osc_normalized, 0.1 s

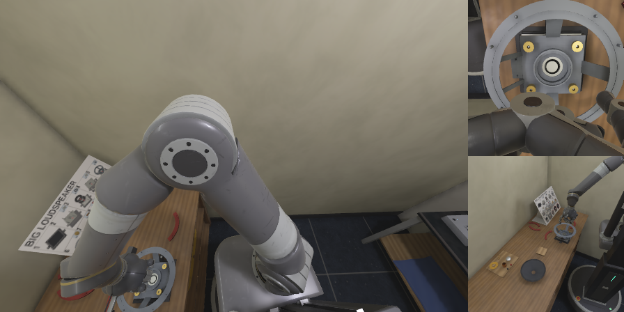R 126 443 168, 1 2 -100, 23 97 2, 16, tips 0 30 122, 30 -53 61, 0 70 182, -30 -55 58. Base. Camera 17 141 865, 64 -13 -76, -20 -98 0

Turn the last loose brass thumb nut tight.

[0.020, 0.005, -0.002, 0.050, -0.040, 0.215, 0.78, 0.000, 0.004, 0.006, 0.000, 0.000, 0.000, 0.000, 0.000, 0.000, 0.000, 0.000, 0.000, 0.000, 0.000, 0.000]
